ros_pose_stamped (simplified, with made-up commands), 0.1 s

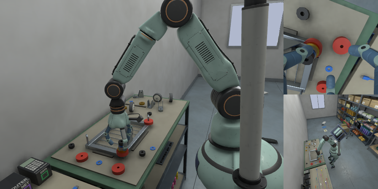R 396 128 131, -1 -1 -100, 23 97 -1, 71, tips 0 -43 147, 37 21 146, -38 22 146. Base. Camera 15 738 607, 38 -86 -34, -92 -39 -4
pose: {position: {x: 0.3963, y: 0.1283, z: 0.1309}, orientation: {x: -0.117, y: -0.993, z: 0.003, w: 0.004}}
gripper: {position: 0.0706}
thumb: {thumb_x: 0.0000, thumb_y: -0.0433, thumb_z: 0.1469}
index: {index_x: 0.0375, index_y: 0.0215, index_z: 0.1461}
middle: {middle_x: -0.0376, middle_y: 0.0215, middle_z: 0.1461}
base: {forward: 0.0000, left: 0.0000, turn_left: 0.000}

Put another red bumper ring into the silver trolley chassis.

pose: {position: {x: 0.3948, y: 0.1534, z: 0.0889}, orientation: {x: -0.138, y: -0.990, z: -0.001, w: 0.003}}
gripper: {position: 0.0714}
thumb: {thumb_x: 0.0000, thumb_y: -0.0433, thumb_z: 0.1470}
index: {index_x: 0.0377, index_y: 0.0217, index_z: 0.1461}
middle: {middle_x: -0.0380, middle_y: 0.0216, middle_z: 0.1461}
base: {forward: -0.0002, left: 0.0000, turn_left: 0.000}
